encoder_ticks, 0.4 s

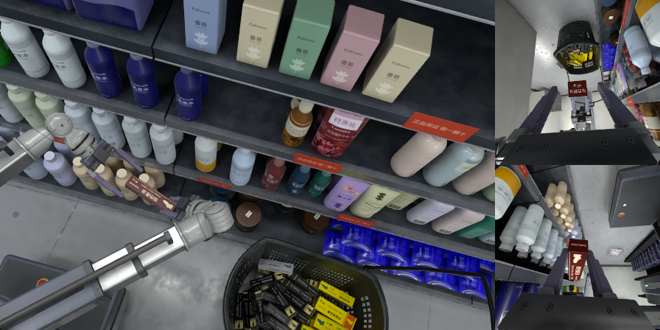R joints 45 73 85 38 -110 -113, 485 -413 822, 18 65 -74, -96 26 0, 35. L joints -28 90 95 50 -80 -81, 519 -284 845, -20 -74 -64, 97 -26 0, 80. Torso joints 508. Camera 173 -609 1932, 41 1 -91, 24 -96 10
2564,73,85,2486,798,762,35,1727,90,95,2611,1141,1122,80,508

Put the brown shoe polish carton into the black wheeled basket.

2640,78,91,2451,881,831,33,1780,85,90,2616,1100,1088,80,508
